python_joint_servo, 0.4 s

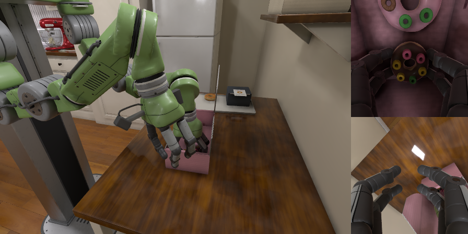R joints 8 6 85 34 125 144 -23, 596 -264 175, 24 0 -97, -73 66 -18, 26, tips 18 -21 147, 18 21 146, -18 21 147, -18 -21 147. L joints -30 40 27 37 135 122 -15, 608 -91 22, 8 0 -100, 100 -3 8, 50, tips 19 33 146, 18 -33 146, -18 -33 146, -18 34 146. Torso joints 618. Base. Camera 669 -565 444, -20 85 -49, 98 21 -3
right.servo_j([0.141, 0.111, 1.478, 0.591, 2.181, 2.511, -0.396])
right.gripper.move(0.026)
right.move_thumb(0.018, -0.021, 0.147)
right.move_index(0.018, 0.021, 0.146)
right.move_middle(-0.018, 0.021, 0.147)
right.move_ring(-0.018, -0.021, 0.147)
left.servo_j([-0.518, 0.692, 0.464, 0.644, 2.362, 2.138, -0.257])
left.gripper.move(0.050)
left.move_thumb(0.019, 0.033, 0.146)
left.move_index(0.018, -0.033, 0.146)
left.move_middle(-0.018, -0.033, 0.146)
left.move_ring(-0.018, 0.034, 0.146)
torso.move(0.618)
base.move(0.000, 0.000, 0.000)

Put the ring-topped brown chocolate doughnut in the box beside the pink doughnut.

right.servo_j([0.141, 0.108, 1.481, 0.591, 2.180, 2.512, -0.397])
right.move_thumb(0.018, -0.021, 0.146)
right.move_index(0.018, 0.021, 0.147)
left.servo_j([-0.520, 0.680, 0.531, 0.641, 2.310, 2.221, -0.308])
left.gripper.move(0.057)
left.move_thumb(0.019, 0.037, 0.146)
left.move_index(0.018, -0.037, 0.146)
left.move_middle(-0.018, -0.037, 0.146)
left.move_ring(-0.018, 0.037, 0.146)
